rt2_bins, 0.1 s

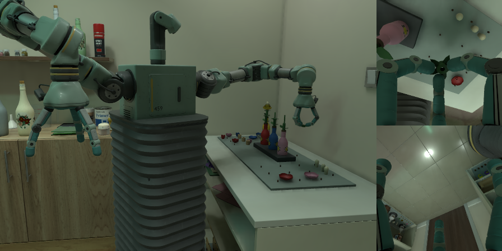R 388 -426 280, 0 0 -100, 0 100 0, 142, tips 0 -82 147, 71 41 147, -71 41 147. L 286 616 204, 0 0 -100, 86 50 0, 18, tips 0 21 133, 13 -8 132, -12 -8 132. Base. Camera 1077 -559 451, -81 55 -19, 56 83 1

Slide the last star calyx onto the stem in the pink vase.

0 128 128 128 128 128 128 0 128 128 128 128 128 128 128 128 128 114 130 137 128 128 115 224 128 128 128 128 128 128 128 128 128 128 128 128
